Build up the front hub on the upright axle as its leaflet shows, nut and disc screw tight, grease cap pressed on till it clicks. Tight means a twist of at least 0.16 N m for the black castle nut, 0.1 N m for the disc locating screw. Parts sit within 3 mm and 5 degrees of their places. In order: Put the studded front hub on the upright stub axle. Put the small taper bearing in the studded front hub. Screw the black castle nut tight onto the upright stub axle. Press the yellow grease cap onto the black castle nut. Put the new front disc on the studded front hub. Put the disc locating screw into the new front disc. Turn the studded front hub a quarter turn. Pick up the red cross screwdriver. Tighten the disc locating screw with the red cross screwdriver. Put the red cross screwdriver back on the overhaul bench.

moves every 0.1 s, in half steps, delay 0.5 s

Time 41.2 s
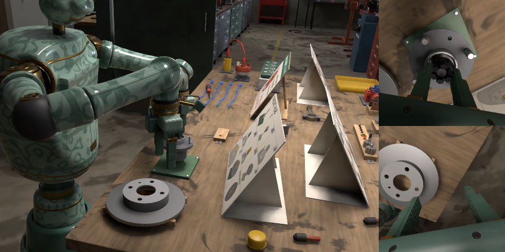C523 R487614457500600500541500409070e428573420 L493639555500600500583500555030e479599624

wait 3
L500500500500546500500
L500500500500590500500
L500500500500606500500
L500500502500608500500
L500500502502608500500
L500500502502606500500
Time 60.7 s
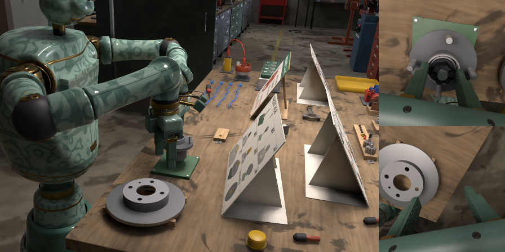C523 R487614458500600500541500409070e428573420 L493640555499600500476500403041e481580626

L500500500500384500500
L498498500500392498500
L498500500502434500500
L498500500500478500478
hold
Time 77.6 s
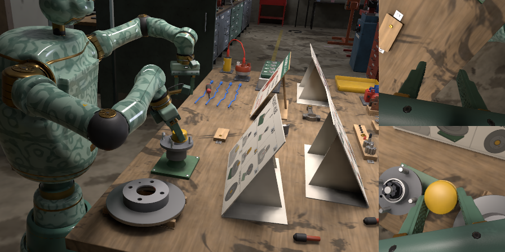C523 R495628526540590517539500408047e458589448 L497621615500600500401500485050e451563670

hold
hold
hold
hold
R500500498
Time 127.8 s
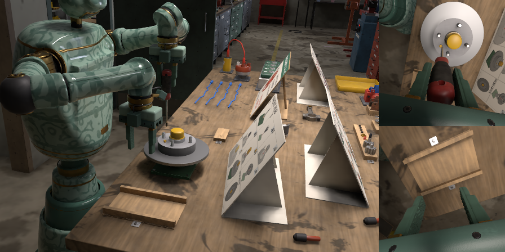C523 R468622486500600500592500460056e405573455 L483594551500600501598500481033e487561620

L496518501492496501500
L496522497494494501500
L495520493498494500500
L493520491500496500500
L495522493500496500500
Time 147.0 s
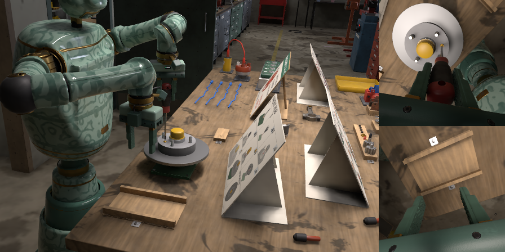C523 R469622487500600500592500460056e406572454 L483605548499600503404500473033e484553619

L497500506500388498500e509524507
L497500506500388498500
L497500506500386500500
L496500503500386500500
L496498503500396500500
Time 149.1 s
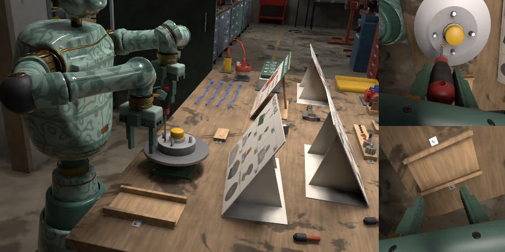C523 R469622487500600500592500460056e406572454 L483607550499600497583500445033e489566622

L501502496500610498500
L501502496500610498500
L501502496498612500500
L500502498498612500500
L498502498498612500500
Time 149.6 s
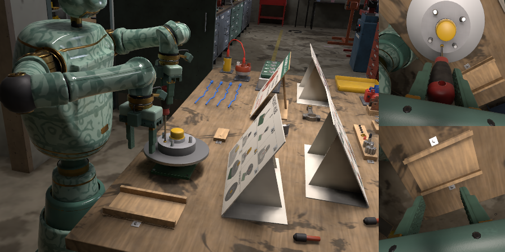C523 R469622487500600500592500460056e406572454 L483607549497600498538500407033e488562622

L497502496500610498500
L497502496498610498500
L498502498498610500500
L498502500498610500500e499496504
L496502501498612500500
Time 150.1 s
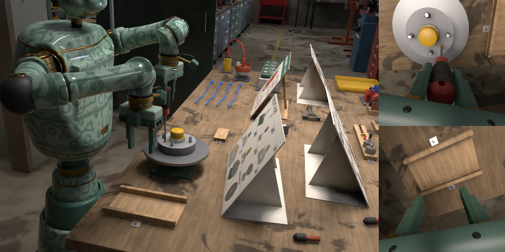C523 R469622487500600500592500460056e406573454 L483607548497600502438499421033e486558620

L496502501498612500500
L498502502500612500500
L498502502500612500500
L498502502498610500500
L497502504498610500500
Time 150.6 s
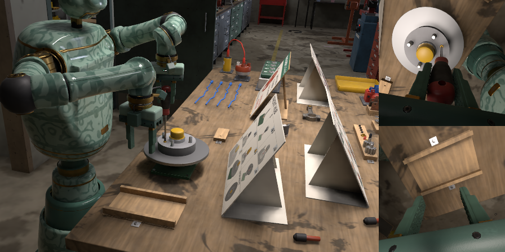C523 R468622487500600500592500460056e406573454 L482607548500600503401499513033e484554618

L499502504498612500500
L499502504498612500500
L502502502500612500500
L502500502500604500500
L500492502498564500500
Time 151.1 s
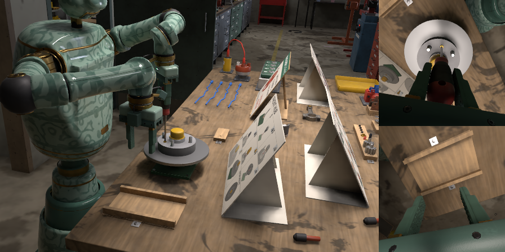C523 R469622487500600500592500460056e406573454 L481607548502600502462499592033e483551620

L500484502498520500500
L498484500500482500500e500500500
L498492498500452500500
L498500498500422498500
L499500496500400498500
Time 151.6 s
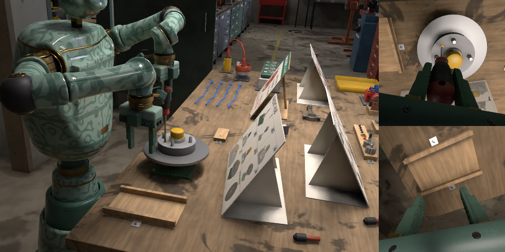C523 R469622487500600500592500460056e406573454 L482607549502600499559500581033e483549622

L499498496500390500500
L501498496500388500500
L500500498500388500500
L502498498500388498500
L502498498498388498500
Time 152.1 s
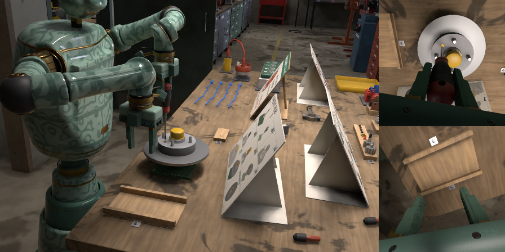C523 R469622487500600500592500460056e406572454 L481605549503600499538500593033e483549622

L502498498498388498500e504512499
L504500501500388500500
L504500501500388500500
L502498502500388500500
L502498502500386500500
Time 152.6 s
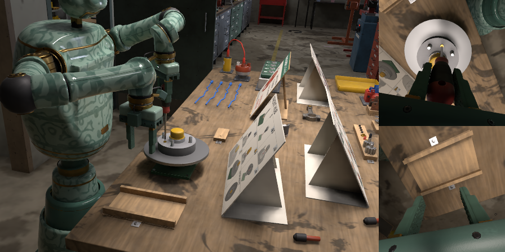C523 R469622487500600500592500460056e406572454 L482605548502600502438499579033e482550619

L501500504500388500500e508516501
L501500504500388498500
L501498504500388498500
L499498504502388500500
L499500504502388500500e509522505
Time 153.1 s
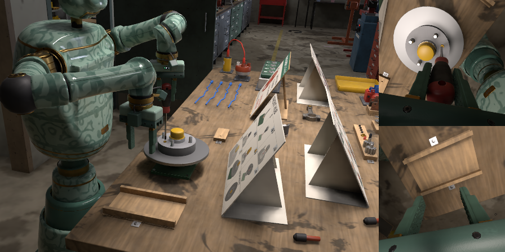C523 R469622487500600500592500460056e406573454 L483605547499600502401500485033e484553619

L499500504500386500500
L497500506500388500500
L495498505500386500500
L496498503500388500500
L496500503502396500500
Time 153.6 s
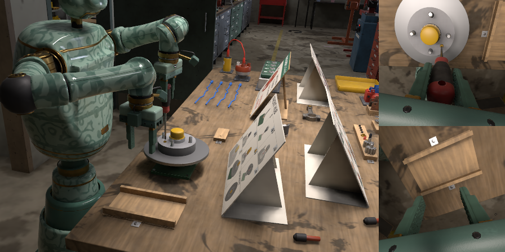C523 R469622487500600500592500460056e406573454 L484605548497600501466500406033e485557620

L498498502502436500500
L498498500500476500500
hold
hold
L498502502
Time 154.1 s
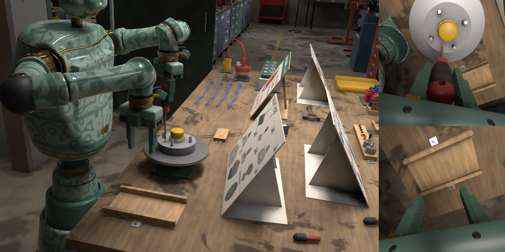C523 R469622487500600500592500460056e406573454 L483605549498600498566500425033e488562622

L497506504
L499512504
L500514502500502500500
L500508500500512500500
L500504500500526500500
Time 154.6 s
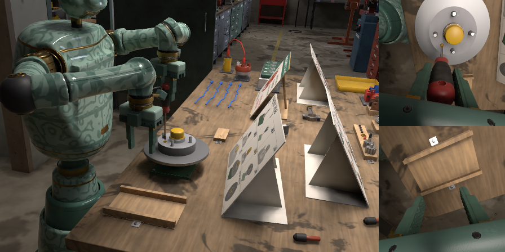C523 R469622487500600500592500460056e406573454 L483605549498600497585500447033e488563622

L500504500500538500500
L500504500500550500500
L502504498500574500500
L502504498502598500500e495490493
L503504496500608500500
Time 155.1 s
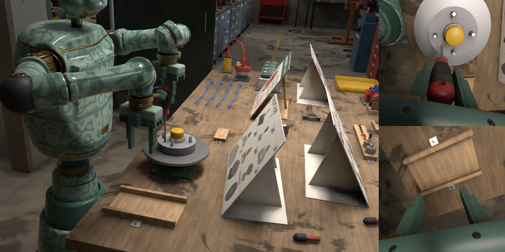C523 R469622487500600500592500460056e406572454 L483607550498600497583500444033e489565623

L501504496500612500500
L501504496500614500500
L499504496500612498500
L498504498500612500500
L498504498500612500500
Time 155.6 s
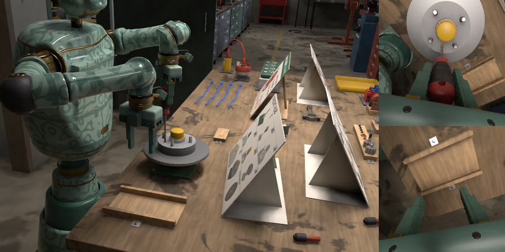C523 R469622487500600500592500460056e406572454 L483607549497600498537500407033e488562622

L498504498498612500500
L496504497500612500500
L496504497500612500500e496494499
L496504499500612500500
L496504501498612500500
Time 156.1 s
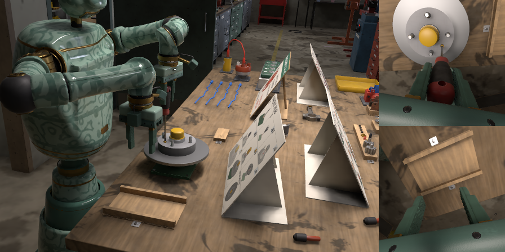C523 R468622487500600500592500460056e406572454 L483607548497600502438500421033e485557620

L496504501500612502500
L496504501500612502500
L496504501500612500500
L497504504500612500500
L497504504500612502500
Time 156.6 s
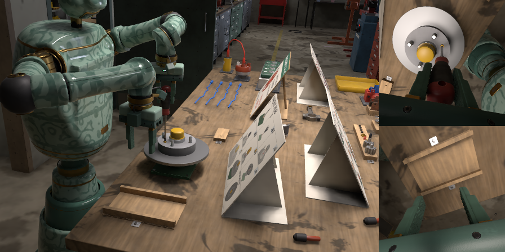C523 R468622487500600500592500460056e406573454 L482608548500600503401500514033e484553619

L499504504500612502500
L499504504500614500500
L499504506500614500500e505502509
L499502504500604500500
L502494502502564500500
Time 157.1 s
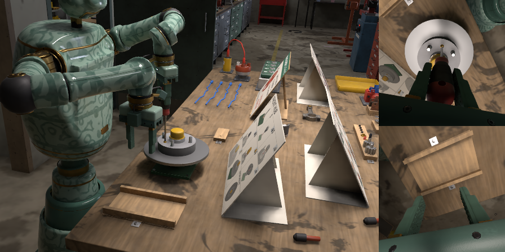C523 R468622487500600500592500460056e406573454 L481608548503600501462500593033e483550620

L500486502502520500500
L498486500500482500500
L498492500500456500500
L498498498500428500500
L499500496500408498500
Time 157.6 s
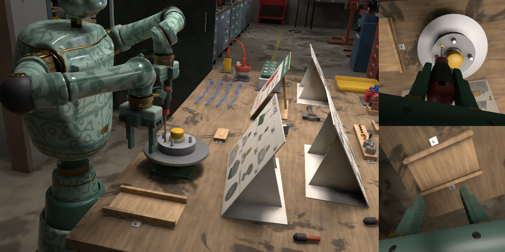C523 R469622487500600500592500460056e406572454 L481608549503600498560500580033e484549623

L499500496500400498500
L500498498500398500500
L500498498498396500500
L500498498498398500500e503510494
L502500498500398500500
